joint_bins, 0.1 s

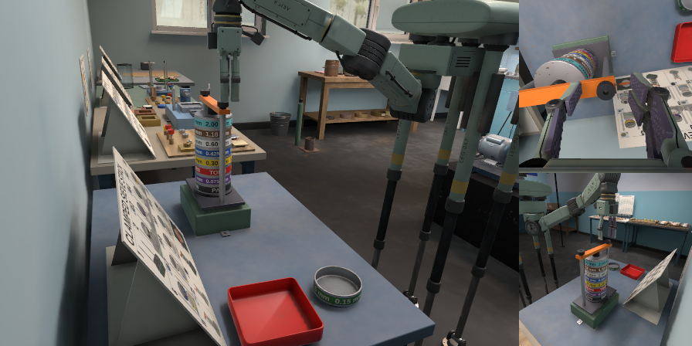R joints -28 114 81 47 77 112 166, 846 20 383, -1 0 -100, 17 99 -1, 63. Torso joints 617. Base. Camera 1114 875 525, -36 -86 -37, -93 37 5

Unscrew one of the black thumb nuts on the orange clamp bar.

128 127 129 129 129 127 127 89 128 128 128 128
